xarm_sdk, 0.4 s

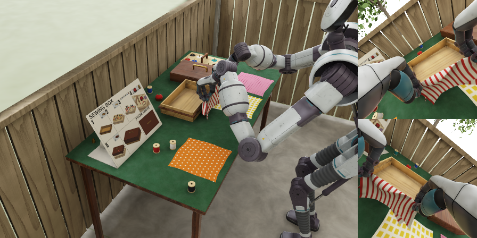R 697 -102 145, -1 -1 -100, 100 -1 -1, 0, tips 26 55 152, 30 73 153, 10 62 155. L 707 95 144, 0 0 -100, -100 0 0, 0, tips 18 -45 152, 29 -54 152, 11 -60 154. Base. Camera 118 1625 1158, 36 -73 -58, -89 -45 1
right.set_servo_cartesian([697.1, -101.7, 144.6, -179.5, 0.6, 89.6])
right.set_gripper_position(0)
right.move_thumb(26.4, 54.7, 152.4)
right.move_index(29.8, 72.9, 152.7)
right.move_middle(10.3, 61.9, 155.1)
left.set_servo_cartesian([707.4, 94.6, 144.3, 179.9, 0.0, -90.0])
left.set_gripper_position(0)
left.move_thumb(17.9, -45.1, 151.6)
left.move_index(29.5, -53.6, 151.7)
left.move_middle(10.6, -60.1, 154.3)
base.move(0.0, 0.0, 0.0)

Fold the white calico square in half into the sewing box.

right.set_servo_cartesian([719.0, -113.9, 123.0, -179.7, 0.0, 89.6])
right.move_thumb(26.7, 88.2, 135.4)
right.move_index(28.9, 56.0, 146.2)
right.move_middle(7.4, 48.4, 147.2)
left.set_servo_cartesian([730.0, 82.9, 123.1, 180.2, 0.0, -90.0])
left.move_thumb(26.1, -76.7, 138.2)
left.move_index(28.4, -36.2, 142.3)
left.move_middle(7.3, -49.3, 147.8)
